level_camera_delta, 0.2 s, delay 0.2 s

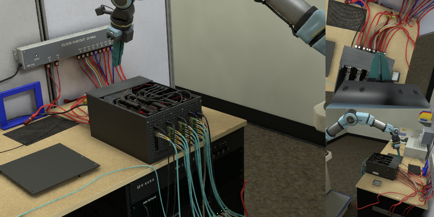R -178 505 1671, -20 93 31, 62 -12 77, 4. Camera 720, -2 37 93, 100 6 0

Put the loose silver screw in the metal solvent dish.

R580521555515499528496
